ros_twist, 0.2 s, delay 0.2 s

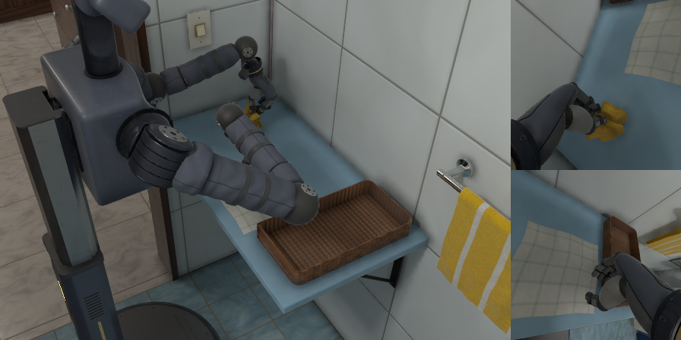R 398 -59 116, -18 3 -98, 88 -45 -17, 34, tips 15 23 124, 21 71 125, 4 71 125, -12 71 121, -27 74 109. L 580 234 102, -25 21 -95, -73 61 32, 2, tips 20 -33 125, 21 -52 126, 4 -48 126, -13 -47 121, -28 -49 110. Base. Camera -235 -1061 1152, 40 65 -65, 85 -53 0

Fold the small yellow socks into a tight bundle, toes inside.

right_twist: {linear: {x: 0.000, y: 0.000, z: 0.000}, angular: {x: 0.00, y: 0.00, z: 0.00}}
right_gripper: {position: 0.034}
right_thumb: {thumb_x: 0.000, thumb_y: 0.000, thumb_z: 0.000}
right_index: {index_x: 0.000, index_y: 0.000, index_z: 0.000}
right_middle: {middle_x: 0.000, middle_y: 0.000, middle_z: 0.000}
right_ring: {ring_x: 0.000, ring_y: 0.000, ring_z: 0.000}
right_little: {little_x: 0.000, little_y: 0.000, little_z: 0.000}
left_twist: {linear: {x: 0.007, y: -0.001, z: 0.001}, angular: {x: 0.04, y: 0.03, z: -0.22}}
left_gripper: {position: 0.000}
left_thumb: {thumb_x: 0.000, thumb_y: 0.000, thumb_z: 0.000}
left_index: {index_x: 0.000, index_y: 0.000, index_z: 0.000}
left_middle: {middle_x: 0.000, middle_y: 0.000, middle_z: 0.000}
left_ring: {ring_x: 0.000, ring_y: 0.000, ring_z: 0.000}
left_little: {little_x: 0.000, little_y: 0.000, little_z: 0.000}
cmd_vel: {linear: {x: 0.000, y: 0.000}, angular: {z: 0.00}}
